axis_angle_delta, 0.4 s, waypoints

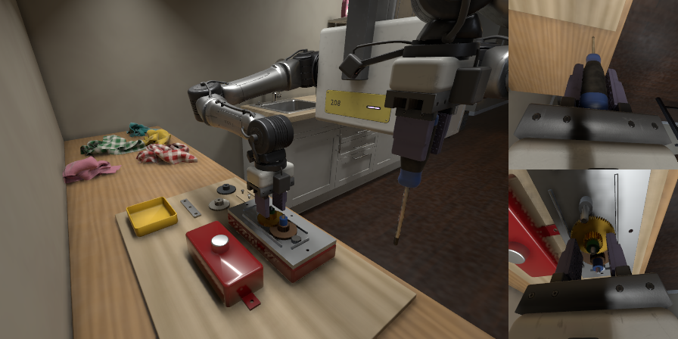R 429 34 107, 0 0 -100, -100 3 0, 36. L 407 303 317, 0 0 -100, -100 3 0, 29. Base. Camera 761 436 427, -53 -75 -40, -80 59 -3

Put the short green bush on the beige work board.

right position: 0.0 0.0 -0.2; rotation: -0.20 -0.98 0.08 0.2; gripper: 0.0
left position: 0.0 0.0 0.0; gripper: 0.0
base: 0.0 0.0 0.0
